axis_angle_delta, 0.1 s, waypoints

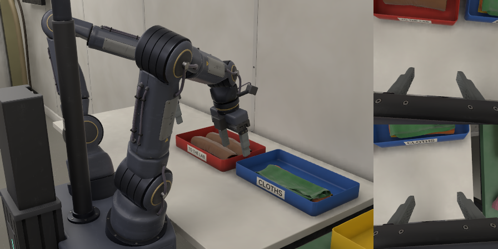R 373 -167 1032, 25 0 -97, 0 -100 0, 80. L 370 173 1032, 25 1 -97, 1 -100 0, 80. Base. Camera -373 -1067 1504, 51 79 -33, 84 -55 -2

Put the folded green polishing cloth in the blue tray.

done
